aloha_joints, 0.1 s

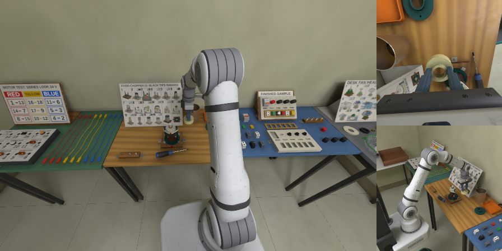R joints 0 30 96 0 54 100, 617 -1 161, 0 0 -100, -98 18 0, 33. Torso joints 477. Base. Camera 3 133 710, 69 -15 -71, -21 -98 0
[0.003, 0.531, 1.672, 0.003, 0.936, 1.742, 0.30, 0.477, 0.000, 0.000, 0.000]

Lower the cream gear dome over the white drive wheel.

[-0.051, 0.468, 1.662, 0.003, 1.009, 1.796, 0.00, 0.477, 0.000, 0.000, 0.000]
